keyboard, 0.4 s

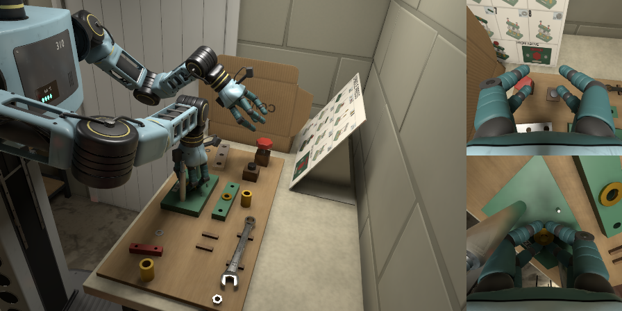R -76 547 726, 0 100 0, 63 0 -78, 2, tips 20 -9 129, 19 9 130, -19 9 130, -19 -10 130. L 99 399 856, 75 64 -14, -18 0 -98, 42, tips 19 29 131, 19 -29 131, -19 -29 131, -19 29 131. Base. Camera 1443, 4 52 85, 100 -7 0

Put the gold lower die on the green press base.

R> z6 thumb 0 -12 3 index 0 14 4 middle 0 14 4 ring 0 -15 5
